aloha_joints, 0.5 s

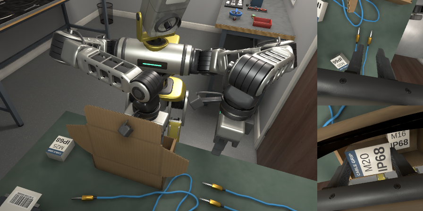R joints 120 2 -103 72 -58 89 -103, 440 44 981, 0 -1 -100, -18 -98 1, 71. L joints 131 35 -111 71 -58 103 -65, 487 232 1075, -1 -6 -100, -99 15 0, 26. Torso joints 289. Base. Camera 829 125 1495, -73 -9 -68, -16 99 4
[2.279, 0.617, -1.939, 1.236, -1.005, 1.799, -1.131, 0.23, 2.089, 0.033, -1.801, 1.265, -1.013, 1.553, -1.798, 0.64, 0.289, 0.000, 0.000, 0.000]

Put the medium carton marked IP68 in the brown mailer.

[2.278, 0.617, -1.939, 1.235, -1.005, 1.799, -1.132, 0.23, 2.058, 0.017, -1.808, 1.258, -1.038, 1.524, -1.823, 0.62, 0.289, 0.000, 0.000, 0.000]
